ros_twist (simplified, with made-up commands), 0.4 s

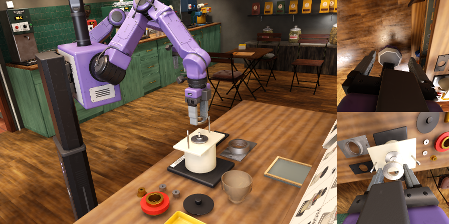R 271 -541 220, 0 0 -100, -94 -33 0, 57. L 585 36 254, 0 0 -100, 0 -100 0, 94. Base. Camera -286 -1295 633, 46 80 -38, 85 -52 -8

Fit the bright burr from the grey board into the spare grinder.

right_twist: {linear: {x: -0.003, y: -0.004, z: -0.102}, angular: {x: 0.00, y: 0.00, z: 0.00}}
right_gripper: {position: 0.047}
left_twist: {linear: {x: 0.000, y: 0.000, z: 0.000}, angular: {x: 0.00, y: 0.00, z: 0.00}}
left_gripper: {position: 0.094}
cmd_vel: {linear: {x: 0.000, y: 0.000}, angular: {z: 0.000}}
